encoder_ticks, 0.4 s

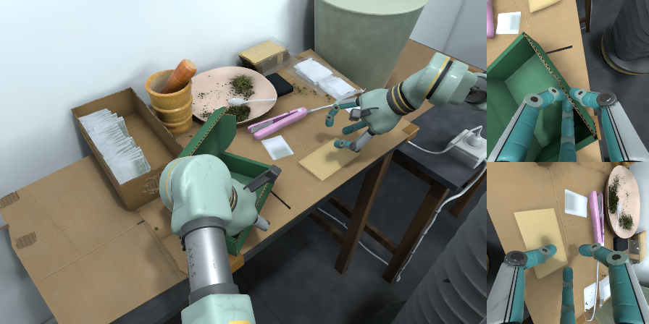R joints 43 19 -59 116 57 -112 145, 523 -18 63, 59 21 -78, 66 -69 31, 41, tips 0 -29 147, 25 14 146, -24 14 146. L joints 37 53 -37 97 112 -95 73, 491 280 41, 12 -48 -87, -96 -28 2, 1, tips 0 11 145, 7 -5 145, -5 -3 144. Torso joints 327. Base. Camera 179 539 619, 54 -43 -72, -64 -77 -2
2540,2266,1375,3373,2697,777,3699,41,0,-29,147,25,14,146,-24,14,146,2474,2649,1625,3153,3326,968,2874,1,0,11,145,7,-5,145,-5,-3,144,327,0,0,2048

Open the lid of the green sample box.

2540,2267,1375,3373,2697,777,3699,41,0,-29,146,25,14,146,-24,14,146,2504,2652,1615,3079,3420,882,2724,0,0,5,142,0,0,141,0,0,140,327,0,0,2048
